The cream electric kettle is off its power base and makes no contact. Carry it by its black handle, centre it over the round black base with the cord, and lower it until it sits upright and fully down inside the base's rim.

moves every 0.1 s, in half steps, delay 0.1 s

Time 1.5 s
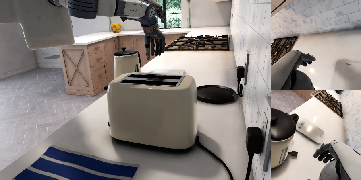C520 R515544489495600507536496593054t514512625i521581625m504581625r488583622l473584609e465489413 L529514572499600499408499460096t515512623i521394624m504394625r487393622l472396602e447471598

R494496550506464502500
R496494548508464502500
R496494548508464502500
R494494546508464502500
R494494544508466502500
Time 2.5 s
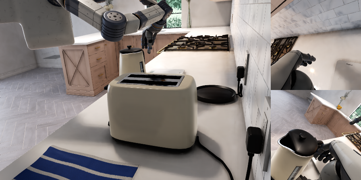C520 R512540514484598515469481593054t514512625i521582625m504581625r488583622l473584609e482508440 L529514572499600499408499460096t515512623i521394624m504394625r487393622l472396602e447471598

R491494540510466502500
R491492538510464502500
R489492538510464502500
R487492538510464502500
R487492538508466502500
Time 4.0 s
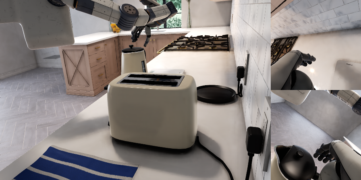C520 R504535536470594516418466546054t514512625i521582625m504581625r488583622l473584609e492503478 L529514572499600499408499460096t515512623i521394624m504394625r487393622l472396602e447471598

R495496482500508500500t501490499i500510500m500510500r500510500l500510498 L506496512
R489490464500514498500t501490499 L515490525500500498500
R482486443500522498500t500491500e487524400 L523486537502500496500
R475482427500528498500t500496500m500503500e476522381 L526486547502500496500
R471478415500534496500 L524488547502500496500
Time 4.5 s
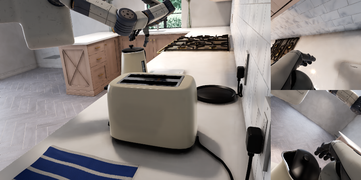C520 R502533527474595520424468557073t515502624i521591625m504591625r487592622l473594607e491507465 L533512579501600500408500460096t515512623i521394624m504394625r487393622l472396602e447470597

R469474411500536496500 L517492541
R469474409498536496500 L511494534
R469476413498536498500 L507496524
R471476421498534498500 L504498514502498498500
R476478431498530496500
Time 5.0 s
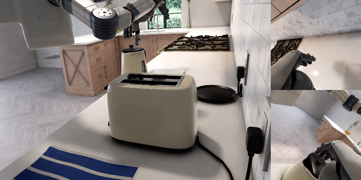C520 R493526503486596526447471580075t515502624i521591625m504591625r488593622l473594607e476505429 L537510588502600500408502460096t515512623i521394624m504394625r487393622l472396602e447470597

R480480445498524498500e445410420 L500500500500500500500
R487486464498516498500e464408447
R489488478498510498500e477394465
R491488480498510500500e485360482
R493490482498512500500e486364496
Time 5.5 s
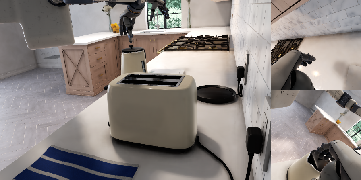C520 R489521492493596526461473588075t515502624i521591625m504591625r488593622l473594607e463480410 L537510588502600500408502460096t515512623i521394624m504394625r487393622l472396602e447470597

R495490484498514498500e482398505
R500492496e488464500
R503496518e508530500
R505496532498498500500e518598495
R511496528498500500500
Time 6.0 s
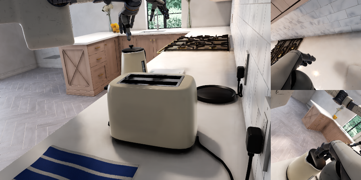C520 R488520493495597525467474591075t515502624i521591625m504591625r488593622l473594607e461463410 L537510588502600500408502460096t515512623i521394624m504394625r487393622l472396602e447470597

R513496528500500500500
R511496532
R514498548498494500500
R518502565498488502500
R523504581500482502500
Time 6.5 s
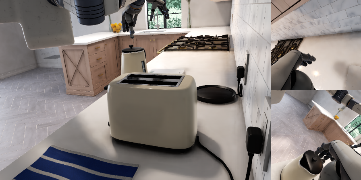C520 R492519503494597524465476590075t515502624i521591625m504591625r488593622l473594607e469493416 L537510588502600500408502460096t515512623i521394624m504394625r487393622l472396602e447470597

R525506593500478502500
R530506601500476502500
R530506605500474502500
R530508605500474500500
R527508595502476500500e538484613
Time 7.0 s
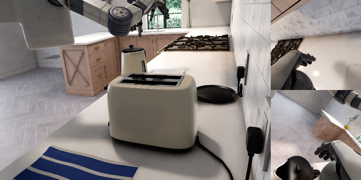C520 R500521529487597521446475581075t515502624i521591625m504591625r488593622l473594607e487505447 L537510588502600500408502460096t515512623i521394624m504394625r487393622l472396602e447470597

R525508585502478502500e525476599
R520508569502482500500
R518506559502486500500
R514506546500490500500
R509504534500492500500
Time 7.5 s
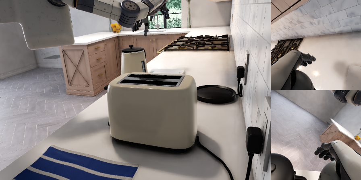C520 R506523549482597519433474569075t515502624i521591625m504591625r488593622l473594607e494500475 L537510588502600500408502460096t515512623i521394624m504394625r487393622l472396602e447470597

R507502518
hold
hold
hold
R500504500 L500504500
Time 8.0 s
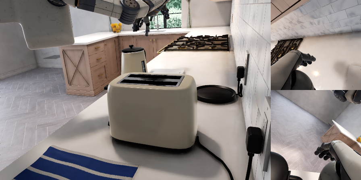C520 R507523552482597518431474568075t515502624i521591625m504591625r488593622l473594607e494497481 L537510588502600500408502460096t515512623i521394624m504394625r487393622l472396602e447470597

R500518500e500516500 L500518500e500520500
R500534500e500532500 L500536500e500536502
R500546500e500540500 L500546500e498542502
R500542500e500538500 L500542500e498538502
R500536500e500536500 L500538500e500536500
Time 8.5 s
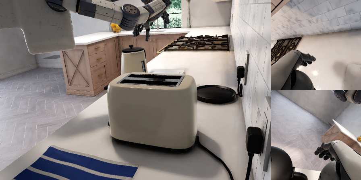C520 R507531552481597518431474568075t515502624i521591625m504591625r488593622l473594607e494503481 L537519588502600500408502460096t515512623i521394624m504394625r487393622l472396602e447476597

R500532500e502534500 L500534500e500534500
R500528500e502534500 L500528500e500534500
R500516500e502524502 L500516500e500524500
Re502508502 L500502500
hold
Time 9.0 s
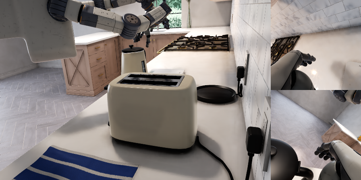C520 R507538552482597518431474568075t515502624i521591625m504591625r488593622l473594607e494512481 L537526588502600500408502460096t515512623i521394624m504394625r487393622l472396602e447485597

hold
hold
R500518500
R500536500
R500552500
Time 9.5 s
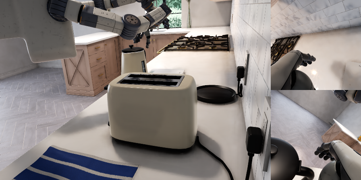C520 R507540552482597518431474568075t515502624i521591625m504591625r488593622l473594607e494512481 L537525588502600500408502460096t515512623i521394624m504394625r487393622l472396602e447485597

R502560500500498500500
R502564498
R506562496500500500500
R528540487500508500500
R547516476500514500500
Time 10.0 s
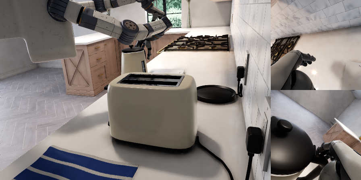C520 R508556552481597518431474568075t515502624i521591625m504591625r488593622l473594607e491518482 L537525588502600500408502460096t515512623i521394624m504394625r487393622l472396602e447485597

R557502470500520500500
R557500466500524500500
R555502462500526498500
R551502458500526498500i500498501
R544502452500524500500i500497501
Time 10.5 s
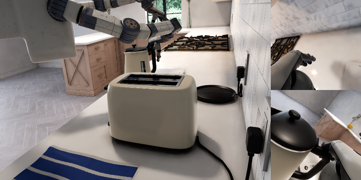C520 R523557543486597522447474581076t515502624i521594625m504592625r488593622l473594607e493516478 L537525588502600500408502460096t515512623i521394624m504394625r487393622l472396602e447485597

R542502449500524500500
R536502445500526500500i500496501
R532502439500526500500i500496501e496508436
R524502437500524500500i501496500
R518502435500524500500i501496500 L500500500
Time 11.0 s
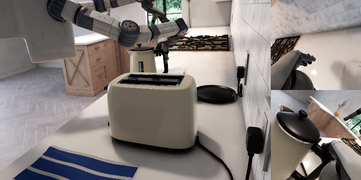C520 R533557529491597525468474591075t515502624i520593626m504592625r488593622l473594607e492518465 L537525588502600500408502460096t515512623i521394624m504394625r487393622l472396602e447485597

R510502438500524500500
R506500436500524500500
R500500432500524500500
R494500434500522500500i501498501
R488502436500522500500
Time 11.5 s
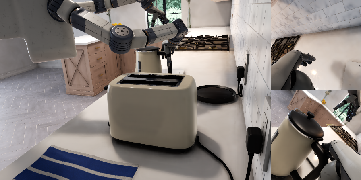C520 R536557511497597526490474596074t515502624i521591625m504592625r488593622l473594607e486521446 L537525588502600500408502460096t515512623i521394624m504394625r487393622l472396602e447485597

R484502437500524500500
R478502439500524500500i501499500e455482424
R472500439500522500500
R466500441500522500500
R464500447500522500500
